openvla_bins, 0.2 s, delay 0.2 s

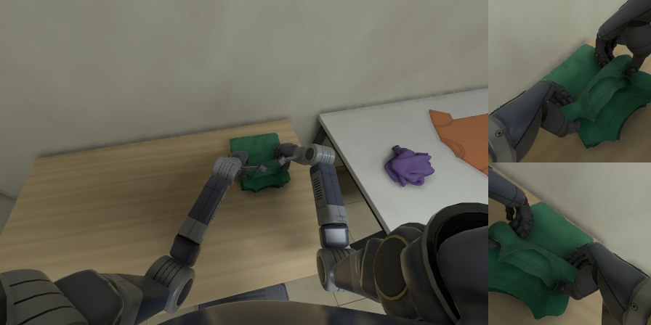R 147 2 807, -16 55 82, -29 -82 49, 40, tips 15 19 124, 21 74 125, 4 74 125, -12 74 122, -28 90 109. L 4 30 789, 16 50 85, -8 86 -50, 40, tips 15 -18 124, 21 -73 126, 4 -73 126, -12 -74 122, -28 -72 109. Base. Camera 1547, 0 -55 -83

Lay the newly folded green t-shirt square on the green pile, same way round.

128 127 129 128 128 128 75 128 129 128 128 126 128 128 125 128 128 127 128 128 128 128 128 126 129 128 128 128 68 128 125 128 128 131 128 128 131 128 128 130 128 129 131 128 128 128 128
